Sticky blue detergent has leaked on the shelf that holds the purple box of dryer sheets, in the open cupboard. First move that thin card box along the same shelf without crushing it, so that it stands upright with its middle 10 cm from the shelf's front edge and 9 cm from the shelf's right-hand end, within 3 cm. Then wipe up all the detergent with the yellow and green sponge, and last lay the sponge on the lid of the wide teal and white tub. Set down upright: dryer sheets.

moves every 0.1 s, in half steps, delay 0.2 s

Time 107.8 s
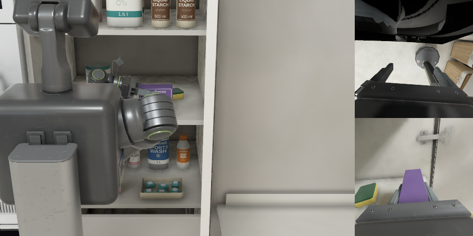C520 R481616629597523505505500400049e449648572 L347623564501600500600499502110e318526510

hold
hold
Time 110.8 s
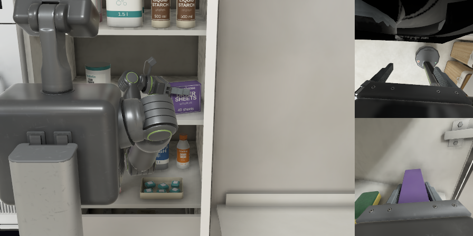C520 R507616640591523533534500406074e469657573 L347623564501600500600499502110e318527510

hold
hold
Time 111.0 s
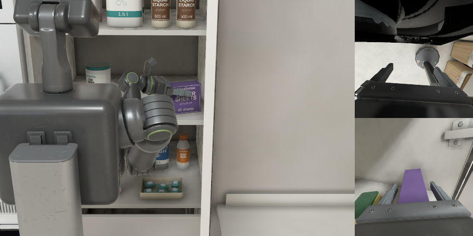C520 R507616639591523533534500406092e469657573 L347623564501600500600499502110e318527510

hold
R500486498498500498500
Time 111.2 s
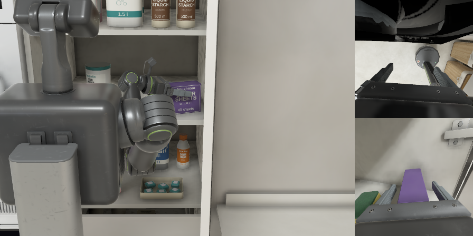C520 R506616639591523533534500406096e469657573 L347623564501600500600499502110e318527509

R496466496495502494500
R484446502495504490500
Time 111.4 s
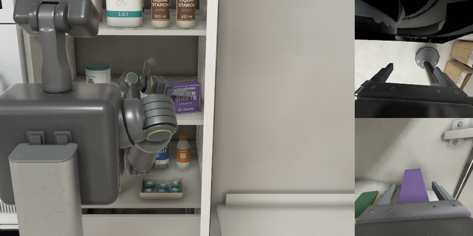C520 R506616639592523533534499406096e469657573 L347623564501600500600499502110e318527509

R469432513493504489500
R453438533495500490500
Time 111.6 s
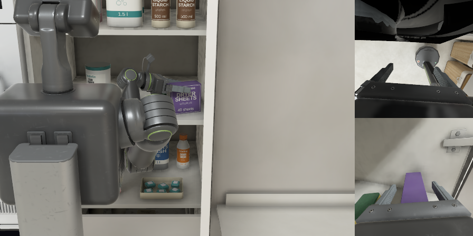C520 R505611639592521532533497406096e468655575 L347623564501600500600499502110e318527509

R440460555498494496500
R440488573499490506500
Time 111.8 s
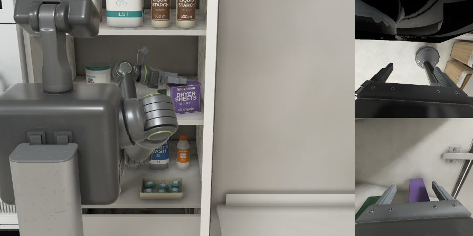C520 R499602643594517530532492406096e464647580 L347623564501600500600499502110e318527510

R451512586496486519500
R468530590495488525500
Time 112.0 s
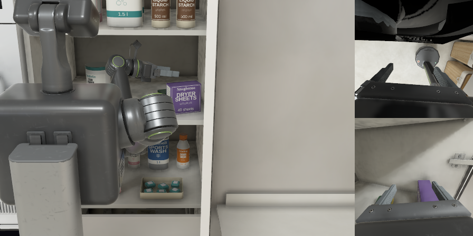C520 R492601652592519533535492407096e461640584 L346623564501600500600499502110e318527509

R487542588495496525500
R504552578496506523500
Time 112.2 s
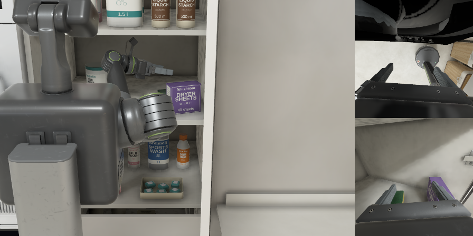C520 R487604662589528537540493409096e462633588 L347623564501600500600499502110e318526509

R515562561500512518500
R519562544504512514500 L500498496
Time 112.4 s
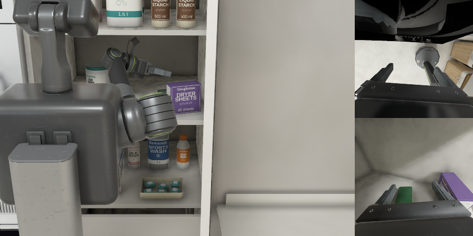C520 R487609671587535534538494408096e464625592 L347623564501600500600499502110e318526509

R517554530505506511500
R514536517505502510500
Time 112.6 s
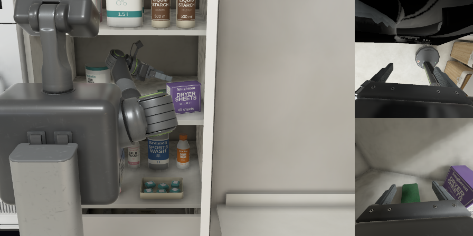C520 R489616677587539530533497406096e465619595 L347623564501600500600499502110e318527509

R508516503
R506502497
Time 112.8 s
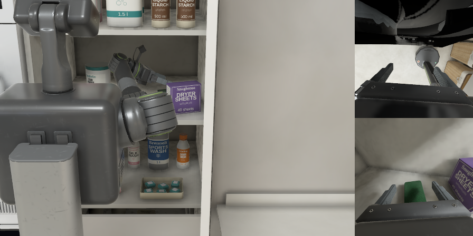C520 R490620679586541529532500405096e466617595 L347623564501600500600499502110e317527509

R504500496
hold
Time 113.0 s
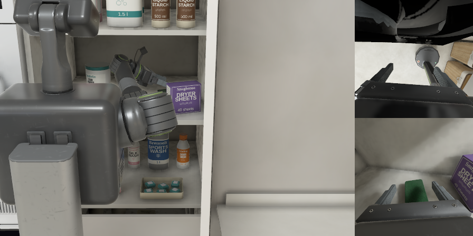C520 R490621679586542529532500405096e466617595 L347623564501600500600499502110e318527509

hold
hold
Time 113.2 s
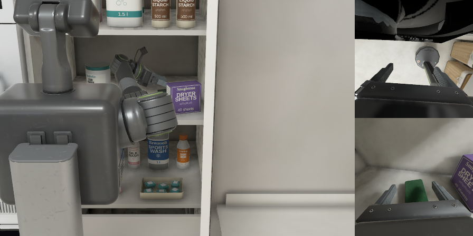C520 R490621679586542530532500405096e466617595 L347623564501600500600499502110e318527509

hold
R503498494
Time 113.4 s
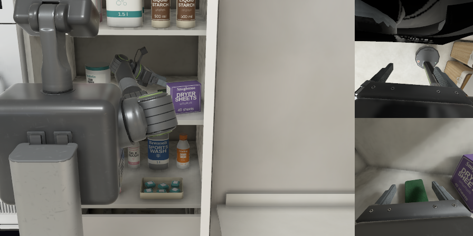C520 R490621679586542530532500405096e466617595 L347623564501600500600499502110e318527509

hold
hold
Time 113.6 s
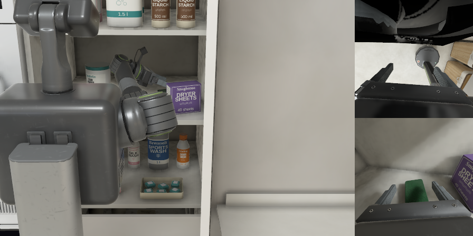C520 R490621679586542530533500405096e466617595 L347623564501600500600499502110e318527509

hold
R516512498
